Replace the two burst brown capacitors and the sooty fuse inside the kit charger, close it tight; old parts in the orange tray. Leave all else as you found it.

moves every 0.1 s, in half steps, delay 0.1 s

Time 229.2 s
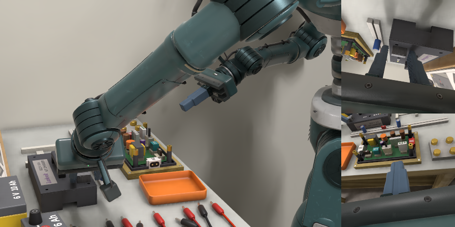C518 R510587543423547456450500587000e604557621 L462598463479571567405500470035e526510403

L497504500
hold
hold
hold
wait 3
L500486500496502502500
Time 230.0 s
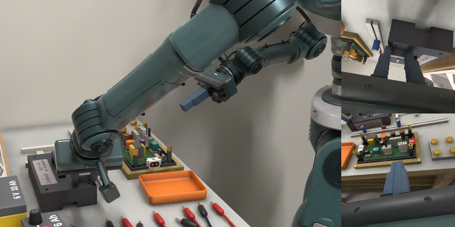C518 R510587543423547456450500587000e604557621 L462598463479571567405500470025e525510404

L500472500495504503500
L500460503490506505500
L500458506488510505500
L500464516485512506500
L501474524485512506500
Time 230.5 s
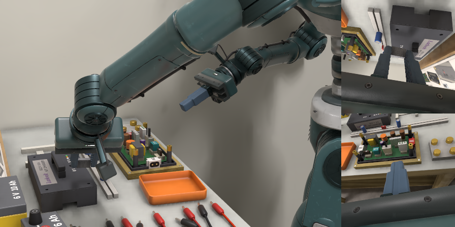C518 R510587543423547456450500587000e604557621 L462590465480576562403493477025e527504402

L499486541481514507500
L499496554477516509500
L498500564474518512500
L497502568471520512500
L496502570470520514500
